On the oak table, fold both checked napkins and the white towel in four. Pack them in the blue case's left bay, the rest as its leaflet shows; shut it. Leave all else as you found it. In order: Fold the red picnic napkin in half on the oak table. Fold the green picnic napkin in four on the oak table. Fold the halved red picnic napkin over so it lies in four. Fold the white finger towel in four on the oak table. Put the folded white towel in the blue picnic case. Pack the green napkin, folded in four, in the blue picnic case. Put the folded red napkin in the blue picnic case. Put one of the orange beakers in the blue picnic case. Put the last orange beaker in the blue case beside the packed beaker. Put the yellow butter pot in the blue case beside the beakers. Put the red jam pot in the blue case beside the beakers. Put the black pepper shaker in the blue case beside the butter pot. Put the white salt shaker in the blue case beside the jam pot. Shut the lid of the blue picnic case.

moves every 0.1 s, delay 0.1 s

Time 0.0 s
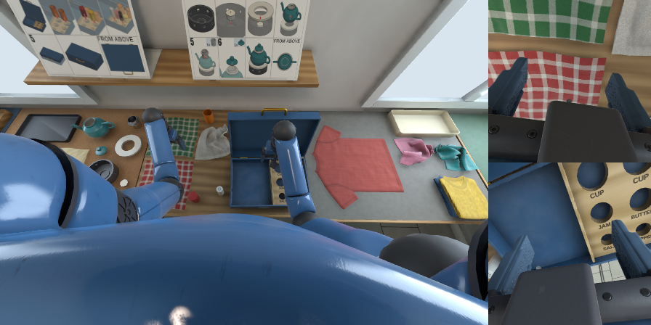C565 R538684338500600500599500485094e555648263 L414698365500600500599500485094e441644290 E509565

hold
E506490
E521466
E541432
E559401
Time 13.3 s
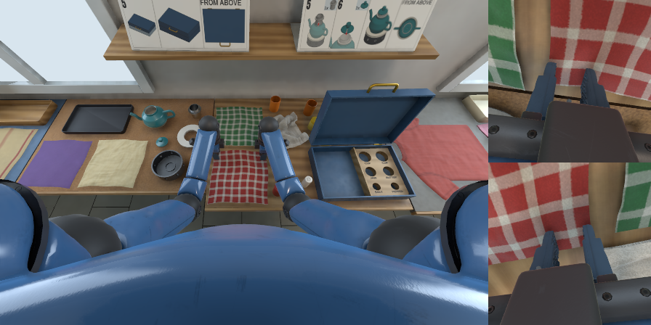C563 R528695359500600500500500600031e549645283 L470695360500600500500500400032e457645282 E500563

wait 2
R500501500 L500501500
R500502500
R500502500 L500501500
R500502500
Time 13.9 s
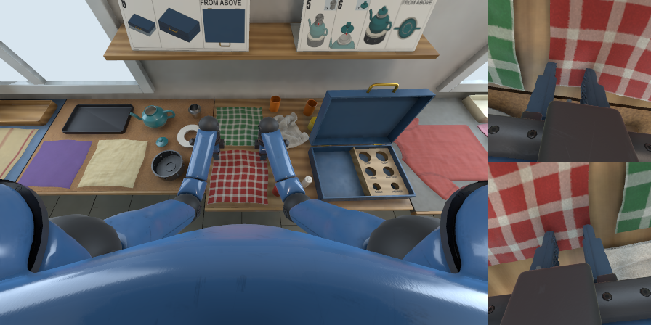C563 R528696359500600500500500600031e549645282 L470695360500600500500500400032e457645282 E500563

R500502500 L500501499
hold
R500502500 L500501500
hold
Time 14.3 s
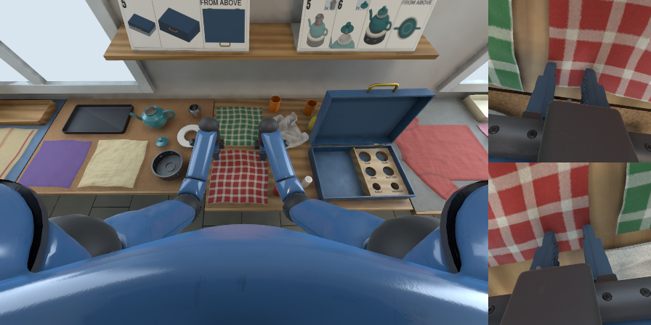C563 R528696360500600500500500600031e549645283 L470696360500600500500500400032e457645282 E500563

L500501500
L500501500
L500501500
hold
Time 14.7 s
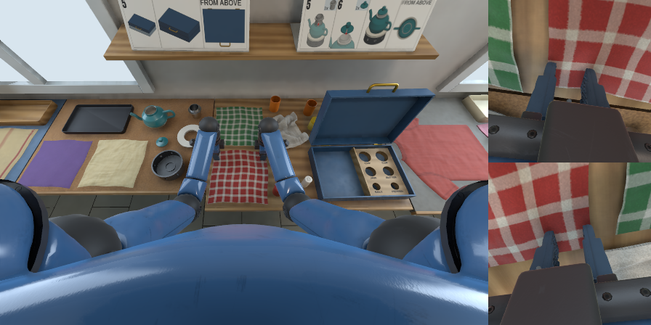C563 R528696360500600500500500600031e549645283 L470696360500600500500500400032e457645282 E500563

hold
R500503500
L500501500
L500502500
hold
R500502500
hold
R500503500500500500496 L500502500500500500495
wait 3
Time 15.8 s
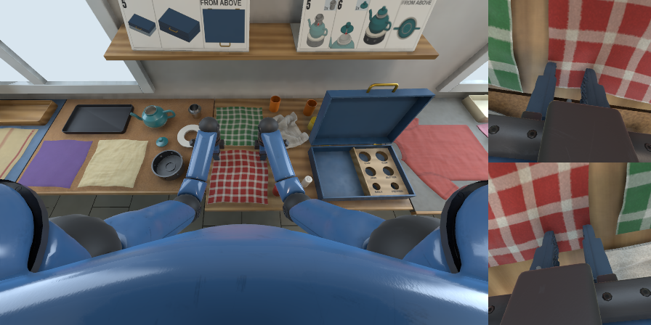C563 R528696360500600500500500600028e549645283 L470696360500600500500500400028e457645282 E500563

hold
hold
R500503500500500500496 L500501501500500500496
hold
L500502500
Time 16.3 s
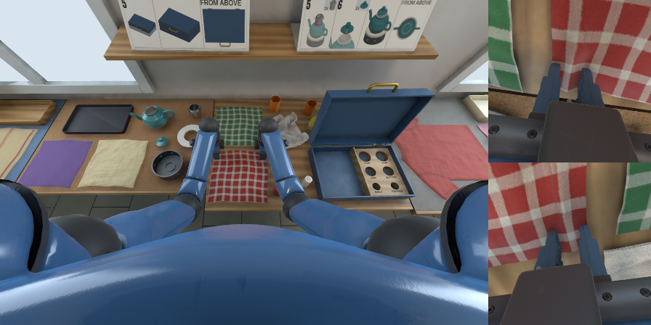C563 R528696360500600500500500600024e549645283 L470696360500600500500500400023e457645282 E500563

L500502500
R500502500500499500495 L500502500500500500496
R500503500
R500503500
hold
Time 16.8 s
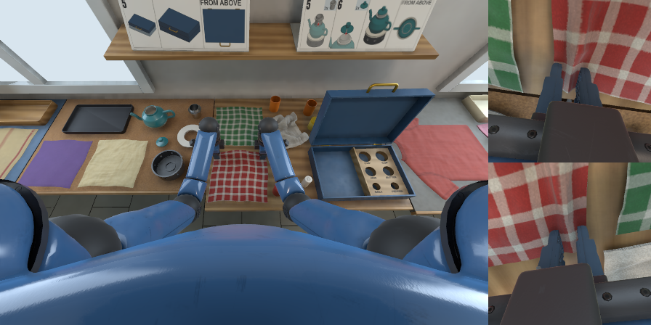C563 R528696360500600500500500600019e549645283 L470696360500600501500501400019e457645282 E500563

R500503500500500500496 L500502500499500500496
hold
hold
hold
R500503500500500500495 L500502500500500500496
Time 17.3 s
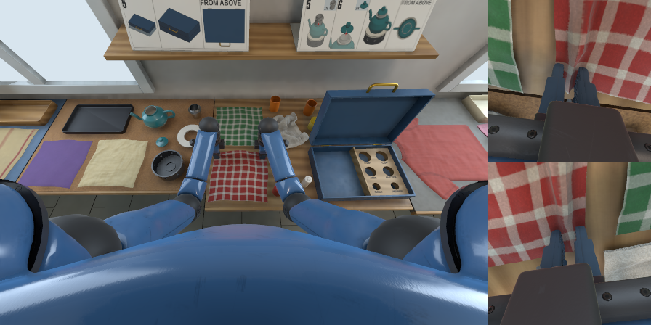C563 R528696360500600500500500600016e549645283 L470696360500600500500500400016e457645282 E500563

hold
hold
hold
R500504500500500500496 L500502500500500500496
hold
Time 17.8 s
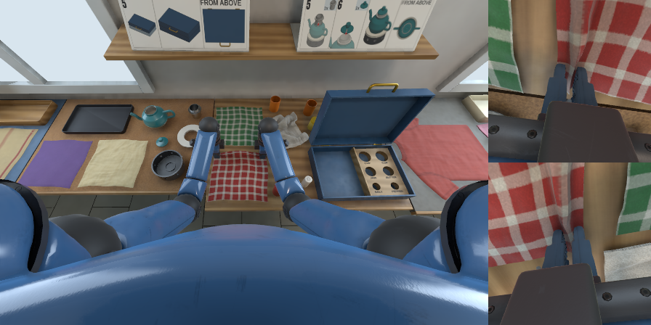C563 R528696360500600500500500600005e549645283 L470696360500600500500500400006e457645282 E500563

R500503500499500500503
hold
R501503500500500500495 L500502500499500500495
hold
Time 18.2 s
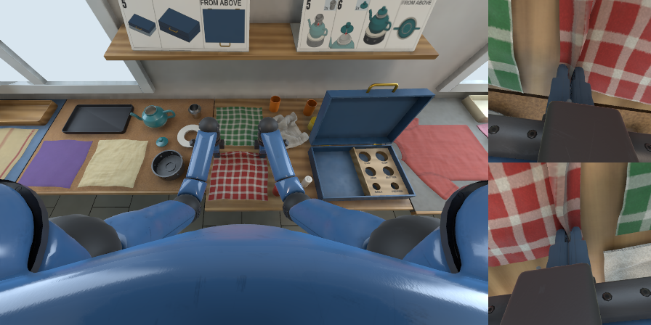C563 R528696360500600500500500600004e549644283 L470696360500600500500500400002e457645282 E500563

L500502500500500500500
R500504500
hold
R500503499
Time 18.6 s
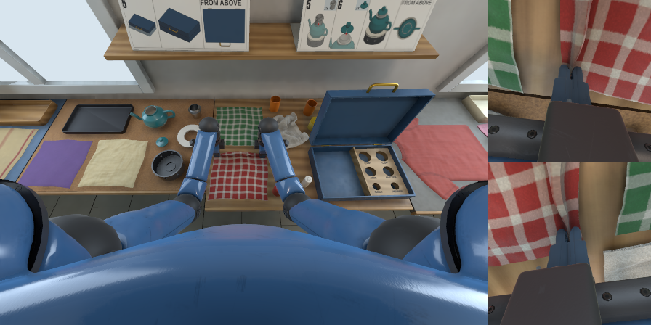C563 R528696360500600500500500600002e549644283 L470696360500600500500500400002e457645282 E500563

hold
hold
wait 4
R500499499 L500497500
R501494499500500500500 L500492499501500500500
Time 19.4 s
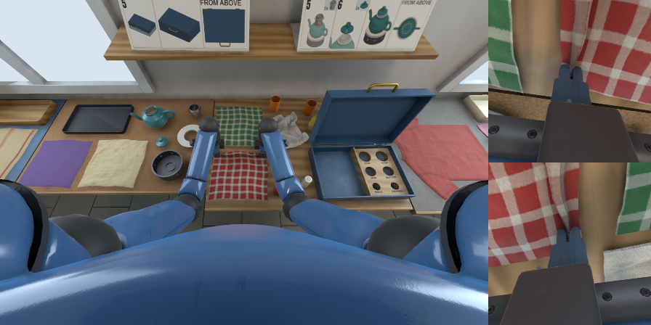C563 R528696359500600500500500600002e549645283 L470695360500600500500500400002e457645282 E500563

R501487498501501500500 L500486498
R500481496502501500500 L499482495502500500500
R500480494503500500500 L499480493503500500500
R500481493504500500500 L500481492504500500500
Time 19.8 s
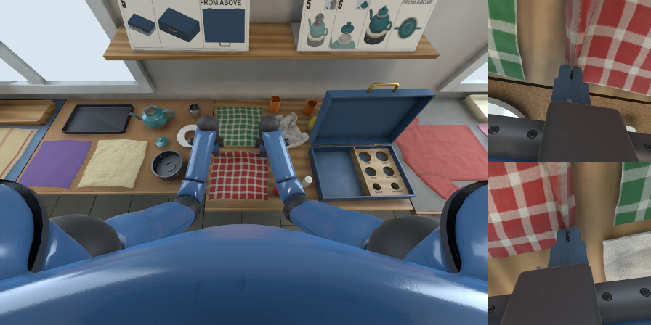C563 R528688358499600504500496600002e549645280 L470688358500600505500505400002e457646279 E500563

R500482490504500500500 L500482490504500500500
R500483488504500499500 L499483488504500500500
R499485486505500499500 L499484486505500500500
R499487484505500500500 L499487484505500500500
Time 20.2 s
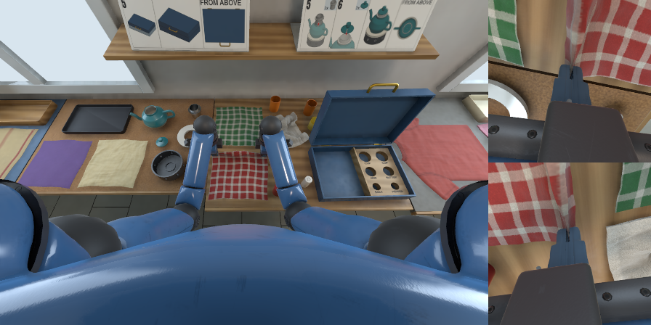C563 R528682353500599510500490599002e550648274 L470681353500599511500511401002e456649272 E500563

R500489483506500500500 L499490483506500500500
R500491483507500500500 L500492483506500500500
R500493481507500500500 L500493481507500500500
R500495480507500500500 L499494480507500500500
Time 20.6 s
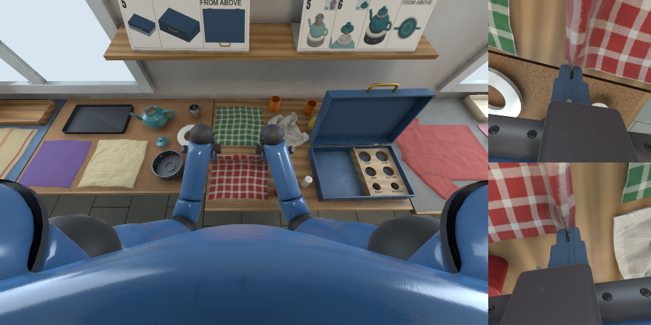C563 R528677345500598520500480598002e553651264 L470677345500598520500520402002e454651262 E500563

R499496480507500500500 L499496479507500500500
R500497479507500500500 L500497479507500500500
R500499479507500500500 L500499480507500500500
R500501480507500500500 L499501480507500500500
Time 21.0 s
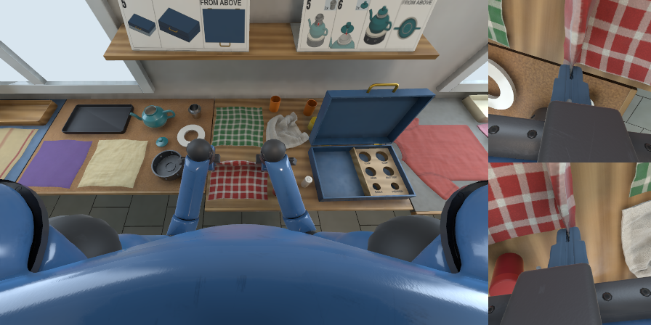C563 R527676335500595532501468595002e557652251 L470676335500595532500532405002e451652248 E500563

R499503480507500500500 L499504480507500500500
R499505480507500500500 L500506480507500500500
R500508480507500500500 L500508480507500500500
R500509481507500500500 L499509481507500500500
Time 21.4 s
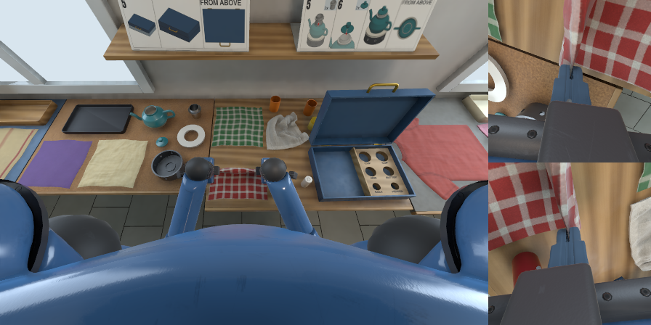C563 R527679326500591542500458591002e564652238 L470679327500591542500542409002e446651232 E500563

R500510482507500500500 L499509482507500500500
R500510483506500500500 L500510483507500500500
R500512485506500500500 L500512485506500500500
R500513486506500500500 L500513486505500500500
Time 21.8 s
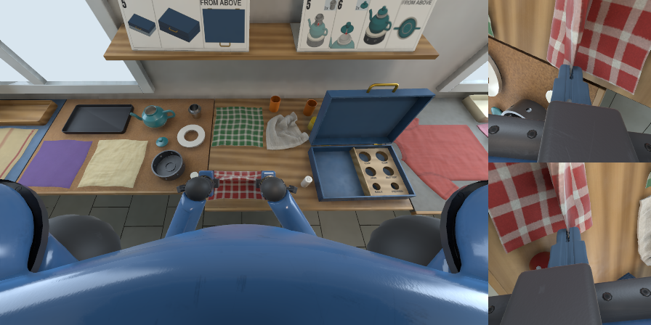C563 R527683320500587549501451587002e573649228 L469683320500587550500550413002e439647219 E500563

R500515486505500500500 L500515486505500500500
R500516487505500500500 L500517487506500500500
R499514490504500500500 L499514490505500500500
R499510494503500500500 L499510493503500500500
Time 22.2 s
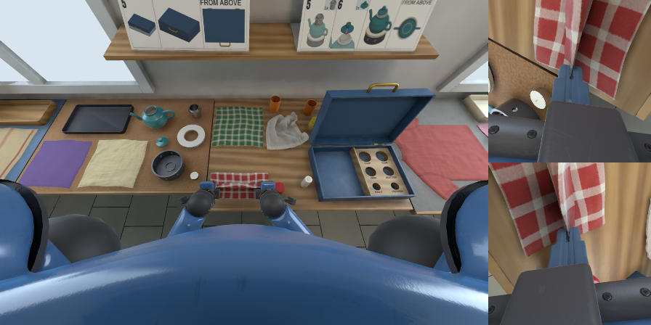C563 R527689315500583556501444583002e581646223 L469689315500583556500556417002e431643212 E500563

R500505497 L500505497
R501502499
L500500500
L500500500
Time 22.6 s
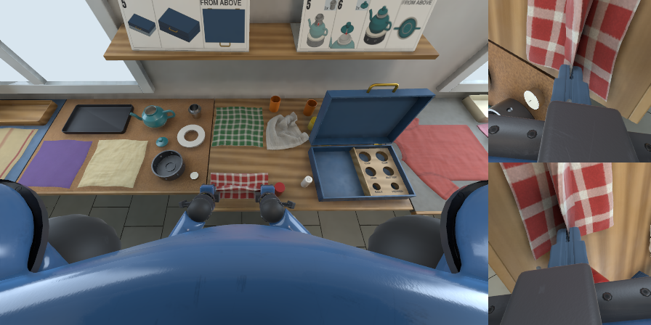C563 R527691314500582557501443582002e582646223 L469691314500582557500557418002e430642211 E500563

hold
R500499500500500500512 L500500500500500500512
hold
R500498500501500500540 L500499500501500500540
R500496499 L500496499
R500494497500499500540 L500494497500500500540
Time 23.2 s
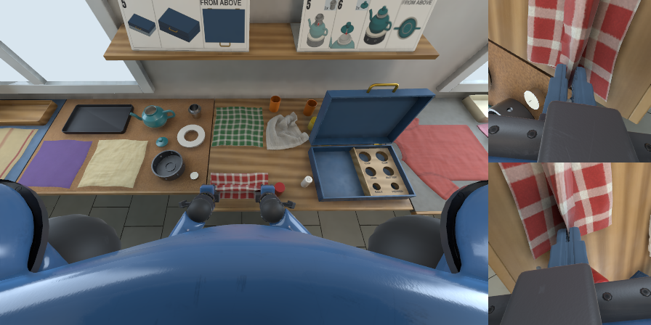C563 R527690314500582557501443582012e583645223 L469690314500582558500558418024e430642211 E500563

R500492495499499500538 L500492494499500500500
R500490492498500500500 L500491492498500500500
R500490491497500500500 L500490491497500500500
R500490492497500500500 L500490492496500500500
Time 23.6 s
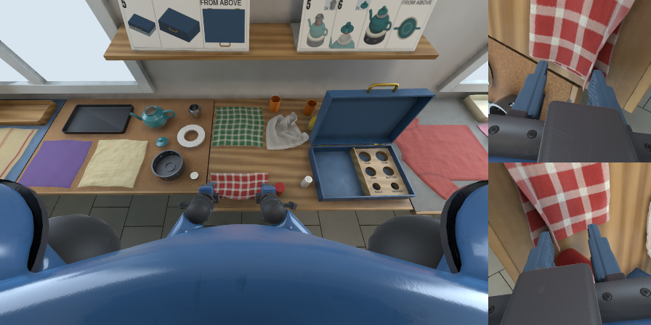C563 R527685310500584555500445584047e584645223 L469686310500584555500555416050e428641210 E500563

R500491492496500499500 L500490492496500500500
R500491493496500500500 L500491493497500500500
R499492495 L500493495497500500500
R500495496498500500500 L500495497
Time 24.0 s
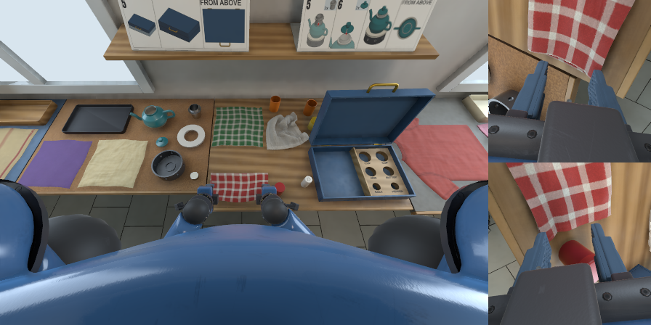C563 R527682307500586551500449586050e584645223 L469682308500586550500550414050e428641210 E500563

R500498498 L500497498
hold
hold
R500497507499500500500 L500497507498500500500
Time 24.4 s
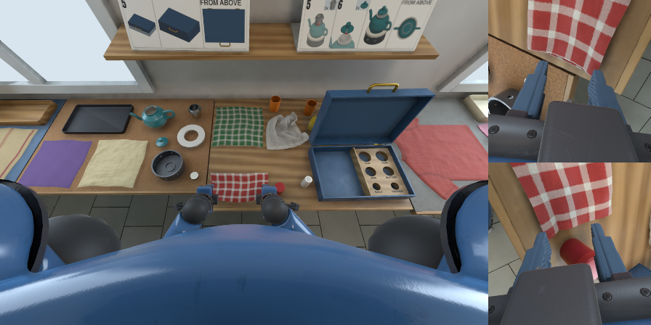C563 R527682307500587550500450587050e584645223 L469682307500586550500550414050e428641210 E500563

R499493514497500500497 L500494514496500500497
R498491522495501500500 L499491522494500500500
R497490528493501500500 L499490529493500500500
R497490531492500500500 L499490532493500500500
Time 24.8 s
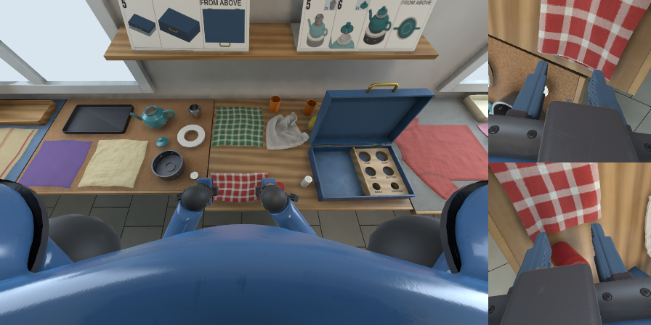C563 R526677318500591542501458591046e572649230 L469678318500591542500542409047e439647220 E500563

R497491531492500499493 L499491531493500501493
R498492531493500499500 L499492530492500501500
R498493530493500500500 L499493530492500500500
R499495530493500500500 L499495531493500500500
